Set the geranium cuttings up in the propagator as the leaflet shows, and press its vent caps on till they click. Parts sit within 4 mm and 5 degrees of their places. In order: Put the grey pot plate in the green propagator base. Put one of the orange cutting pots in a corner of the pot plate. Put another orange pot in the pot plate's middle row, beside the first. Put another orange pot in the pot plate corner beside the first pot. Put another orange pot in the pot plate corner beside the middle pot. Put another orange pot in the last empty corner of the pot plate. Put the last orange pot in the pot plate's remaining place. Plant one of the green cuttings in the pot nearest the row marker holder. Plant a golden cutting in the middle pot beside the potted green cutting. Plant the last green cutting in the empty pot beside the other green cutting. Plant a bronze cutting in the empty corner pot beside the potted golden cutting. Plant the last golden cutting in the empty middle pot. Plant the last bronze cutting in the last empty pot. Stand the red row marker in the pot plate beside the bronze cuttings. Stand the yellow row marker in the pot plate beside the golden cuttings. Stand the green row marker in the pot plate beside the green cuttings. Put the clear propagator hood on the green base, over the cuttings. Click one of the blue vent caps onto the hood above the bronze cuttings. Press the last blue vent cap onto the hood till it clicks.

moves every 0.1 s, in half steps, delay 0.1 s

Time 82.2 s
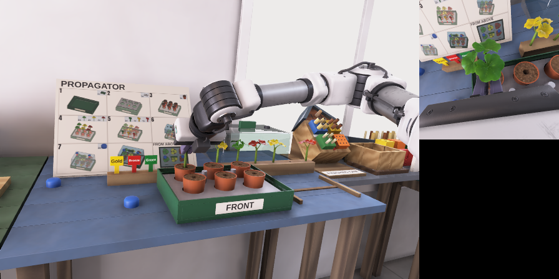C512 R488546428470561573593500537006e590498416

R501536499
R501526499
R500514500
hold
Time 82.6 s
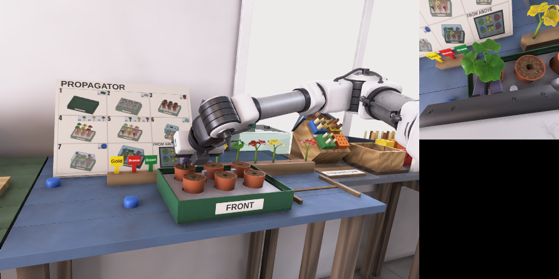C512 R489553428470561573593500537006e589501416

hold
hold
R500500500500500500514
hold
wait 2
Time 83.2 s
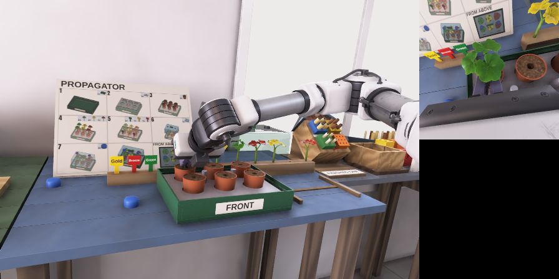C512 R488554428470561573593500537006e589502416

hold
hold
R503496495
R507492483
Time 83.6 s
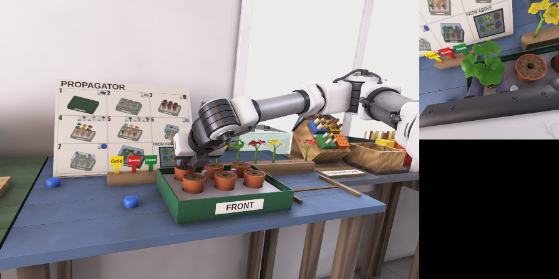C512 R488554428470561573593500537020e589502416

R516482467500500500506
R526474451499500499500e504488496
R545468457496500498500e532486493
R569470481493500498500e567486486
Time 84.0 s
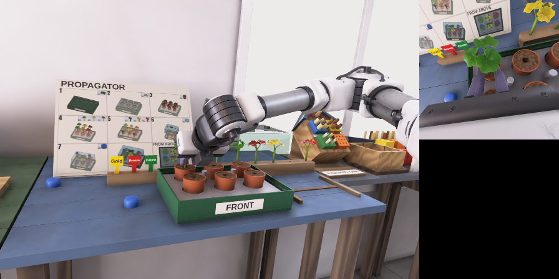C512 R492550421470562573593500538024e592499416

R584476516492500497500e605490479
R587484546493500495500
R580492566495500497500
R575496575493500498500
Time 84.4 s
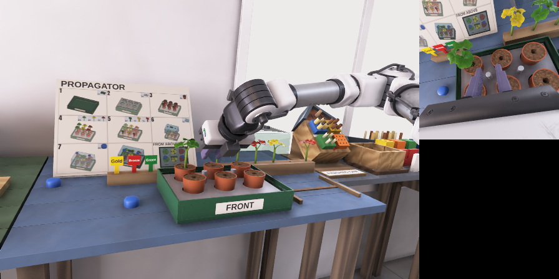C512 R506546423472565570593500538026e608498412

R559500581493500498500
R533502588495502497500
R509506580495502497500
R495506558e497512505
